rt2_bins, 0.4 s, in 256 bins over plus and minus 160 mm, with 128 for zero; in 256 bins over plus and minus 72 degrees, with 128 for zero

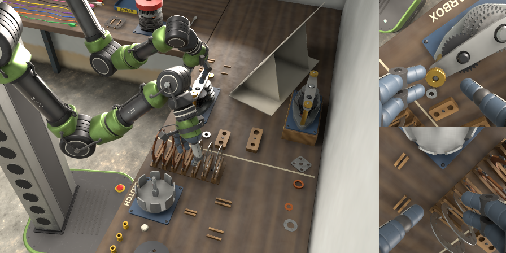R 532 -219 980, 0 0 -100, -58 81 0, 42, tips 0 -30 146, 12 29 146, -12 29 146. L 523 105 978, -3 -3 -100, 79 61 -4, 38, tips 0 28 145, 12 -27 146, -12 -27 146. Base. Camera 609 -948 1863, -7 69 -72, 100 9 -1

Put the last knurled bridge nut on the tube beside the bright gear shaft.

0 128 128 128 128 128 128 170 128 128 128 128 128 128 128 128 128 130 148 129 130 126 138 177 128 129 128 128 128 128 128 128 128 128 128 128
